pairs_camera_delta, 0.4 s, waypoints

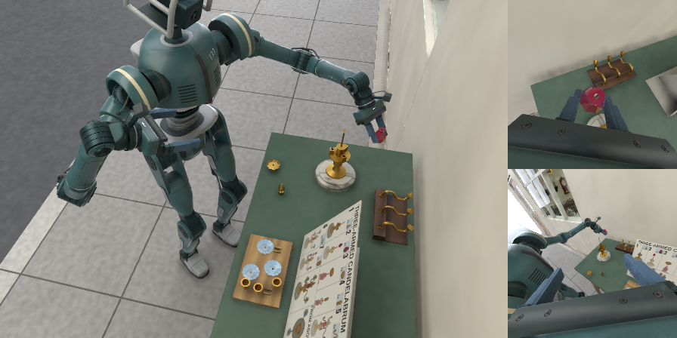R -174 -101 1000, 76 -18 62, 56 66 -50, 110. L 446 -116 1451, 44 86 27, -75 51 -42, 40. Base. Camera 1254, -2 -65 -76

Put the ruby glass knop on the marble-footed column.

R: position x=+0 y=+0 z=+0 | L: position x=-83 y=-40 z=-53 rotation rx=+0.1 ry=+2.1 rz=+2.9 grip=-10 | base forward=+0 left=+0 turn_left=+0.0
